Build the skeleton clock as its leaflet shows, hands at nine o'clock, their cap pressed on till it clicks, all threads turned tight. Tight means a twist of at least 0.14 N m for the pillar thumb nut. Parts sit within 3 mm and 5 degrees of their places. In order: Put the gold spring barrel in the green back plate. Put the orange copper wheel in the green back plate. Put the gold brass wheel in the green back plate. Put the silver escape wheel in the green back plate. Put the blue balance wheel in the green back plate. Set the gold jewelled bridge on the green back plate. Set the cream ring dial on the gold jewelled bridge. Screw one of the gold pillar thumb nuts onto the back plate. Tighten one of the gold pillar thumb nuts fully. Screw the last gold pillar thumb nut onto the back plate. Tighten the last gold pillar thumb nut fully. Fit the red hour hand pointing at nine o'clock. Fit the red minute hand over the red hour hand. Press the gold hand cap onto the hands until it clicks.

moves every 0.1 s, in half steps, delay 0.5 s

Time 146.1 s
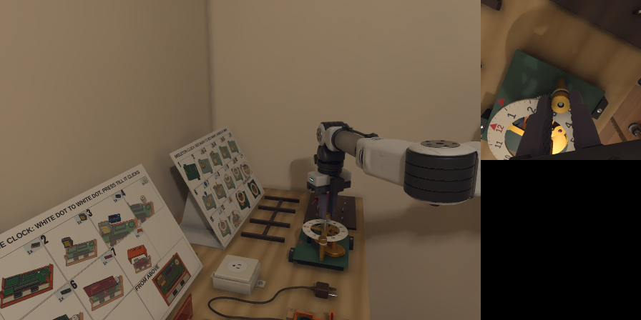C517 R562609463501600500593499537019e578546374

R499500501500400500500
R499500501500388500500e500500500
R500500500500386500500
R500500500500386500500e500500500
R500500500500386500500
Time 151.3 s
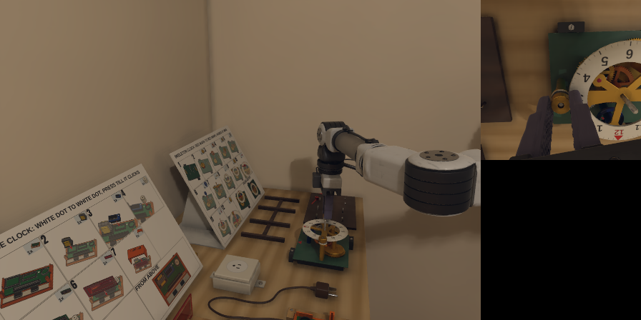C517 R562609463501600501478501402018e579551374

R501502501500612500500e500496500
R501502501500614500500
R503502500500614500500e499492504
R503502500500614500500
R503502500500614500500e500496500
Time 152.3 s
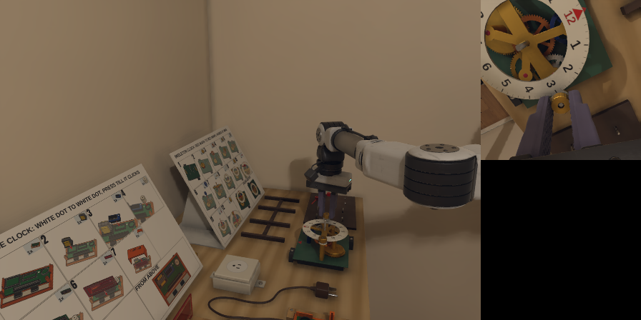C517 R561609463501600500423501564018e578548374

R503502500501614499500
R503502500500614500500e500500500
R501502499500614500500
R501502499500590500500
R501502499499546499500e500498500
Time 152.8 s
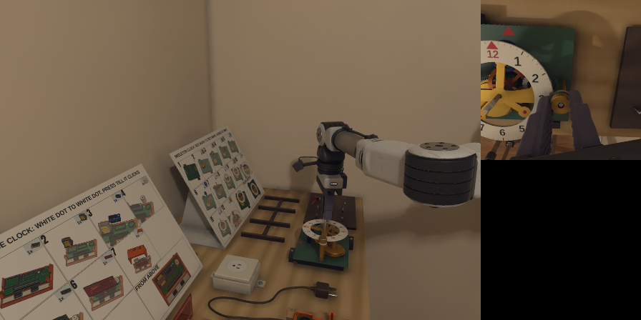C517 R561609463501600500514500599018e578547374

hold
hold
R501502499500498500510
R501502499500498500508
hold
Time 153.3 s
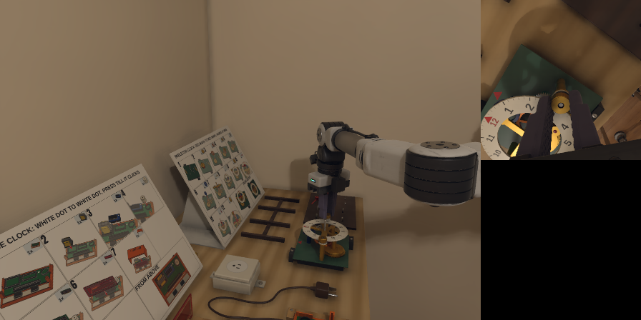C517 R561609463501600501590499544018e578547374

hold
hold
hold
R500500500500492500500
R500498500500454500500
R500498500500414500500e500500500
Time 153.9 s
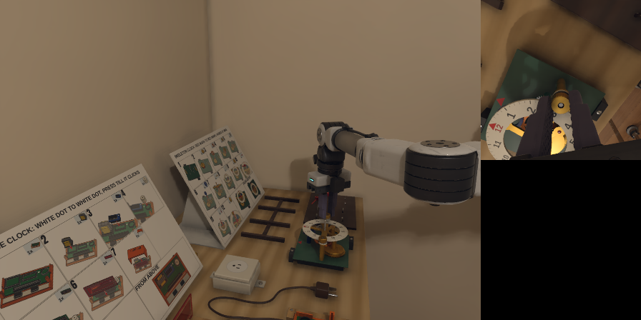C517 R562609463501600500592499539025e578546374

R500500500499392499500
R500500500499386499500e500498500
R500500500500386500500
R500500500500386500500e500500500
R500500500500386500500
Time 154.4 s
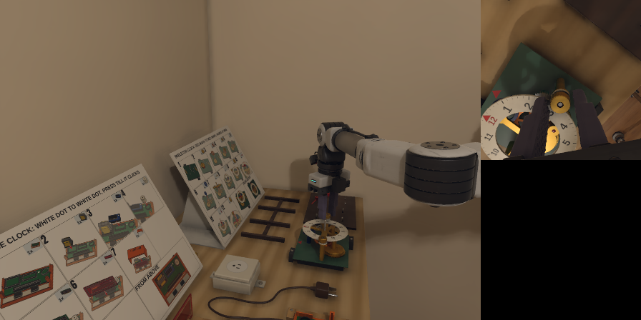C517 R562609463501600501581499558026e578547374

R500500500500386500500e500502500
R500500500500386500500
R500500500499386499500e500500500
R500500500499386499500
R500500500500386500500e500502500
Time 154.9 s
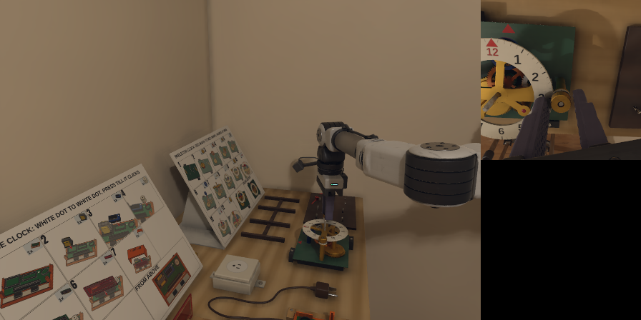C517 R562609463502600500493500600026e578547374

R500500500500386500500
R500500500500386500500e500502500
R500500500499386499500
R500500500499386499500e500504503
R500500500500386500500
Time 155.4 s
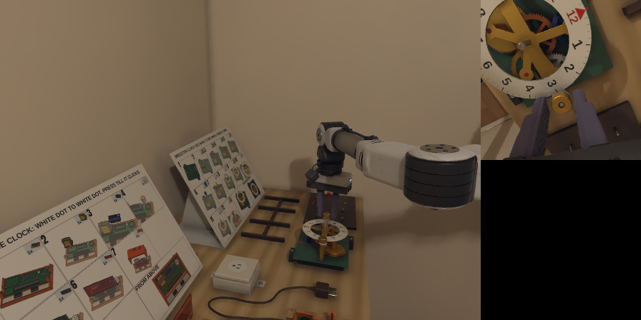C517 R562609463502600500411501545026e578548374

R500500500500386500500e500502500
R500500500500386500500
R500500500499388499500e500504503
R500500500499388499500
R500500500500386500500e500506503
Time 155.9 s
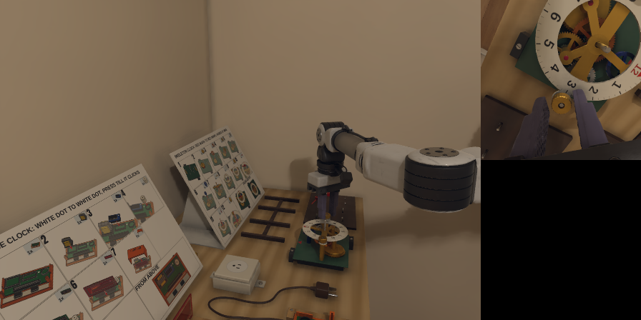C517 R562609463501600500415501447026e578549374

R500502500500386500500
R500500500500386500500e500502500
R500500500500386500500
R500498500500386500500
R500500500500386500500e501510499
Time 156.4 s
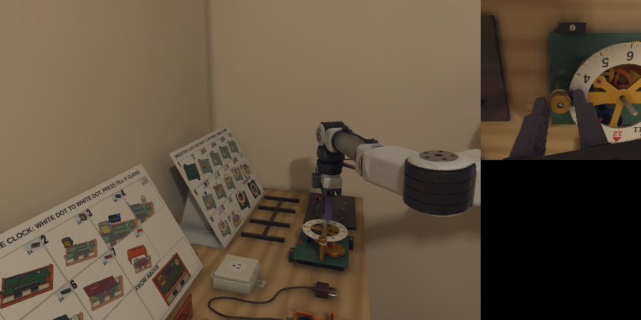C517 R562609463502600500502500400026e579551374

R500502500500394500500
R500502500500432500500
R500500500500474500500
hold
R500500500500500500500
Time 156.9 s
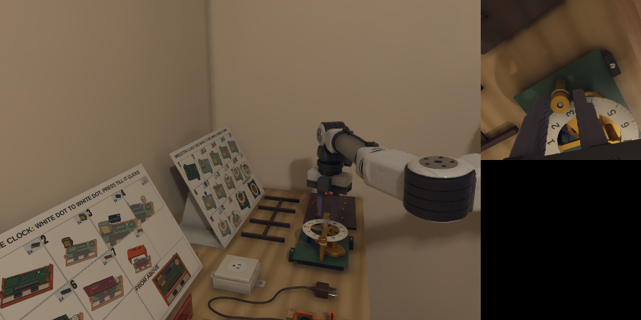C517 R562609463501600500587499450026e579553374

R500500500500500500486
hold
hold
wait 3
R500500500500508500500
R500500500500544500492e499490501
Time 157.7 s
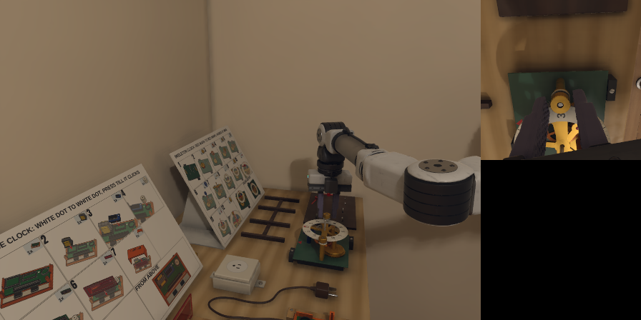C517 R562609463501600500599499489026e579554374

R501500501500582500500
R501500501500604500500e499490501
R503500500500608500500
R503500500500608500500e499490501
R503500500500610500500
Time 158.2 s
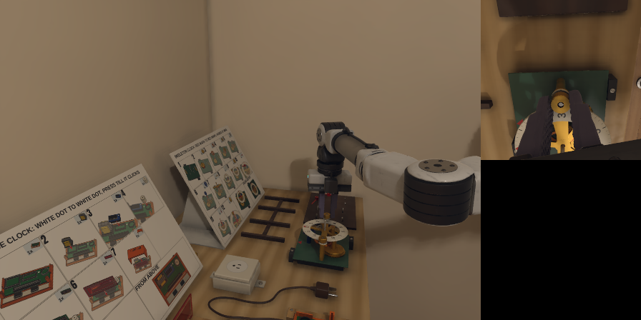C517 R561609463501600500599499486018e579554374

R503500500500610500500e499490501
R503500500500608500500
R503500500500608500500e500494497
R503500500500610500500
R503500500500610500500e499488501
